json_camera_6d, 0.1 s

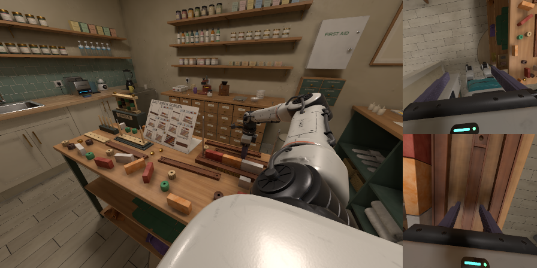R 252 141 801, 0 88 48, 45 -43 78, 58. L -299 43 -14, 0 88 48, 46 -43 78, 128. Base. Head -63 29. Camera 523, 0 -88 -48
{"right": {"position": [0.252, 0.141, 0.801], "rotation": [-0.893, -0.217, 0.395, 0.451, -0.428, 0.783], "gripper": 0.058}, "left": {"position": [-0.299, 0.043, -0.014], "rotation": [-0.890, -0.218, 0.399, 0.455, -0.427, 0.781], "gripper": 0.128}, "base": [0.000, 0.000, 0.000], "head": [-1.099, 0.500]}

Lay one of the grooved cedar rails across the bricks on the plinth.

{"right": {"position": [0.252, 0.141, 0.801], "rotation": [-0.893, -0.217, 0.395, 0.451, -0.429, 0.783], "gripper": 0.018}, "left": {"position": [-0.299, 0.043, -0.014], "rotation": [-0.890, -0.218, 0.399, 0.455, -0.427, 0.781], "gripper": 0.128}, "base": [0.000, 0.000, 0.000], "head": [-1.098, 0.500]}
